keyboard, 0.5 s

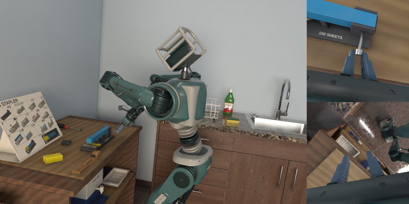R 27 397 1832, -1 100 0, 74 0 -68, 37. L -174 511 1598, -56 82 13, 22 0 97, 14. Base. Camera 577, 2 19 98, 100 -9 0

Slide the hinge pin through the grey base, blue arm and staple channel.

L> a10 w3 x14
